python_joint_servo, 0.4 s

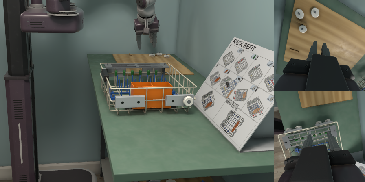R joints 24 1 69 76 42 45 -147, 411 -226 195, 15 45 -88, 99 -4 15, 52. L joints 13 54 14 77 2 23 -2, 568 302 121, 20 3 -98, 22 -97 1, 20. Torso joints 876. Base. Camera 93 -1662 459, 19 93 -31, 98 -18 4
right.servo_j([0.411, 0.017, 1.211, 1.325, 0.737, 0.777, -2.565])
right.gripper.move(0.052)
left.servo_j([0.226, 0.937, 0.242, 1.348, 0.037, 0.405, -0.029])
left.gripper.move(0.020)
torso.move(0.876)
base.move(0.000, 0.000, 0.000)

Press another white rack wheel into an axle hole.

right.servo_j([0.146, -0.098, 1.316, 1.436, 1.009, 0.789, -2.559])
left.servo_j([0.379, 1.189, 0.160, 1.064, 0.080, 0.511, -0.181])
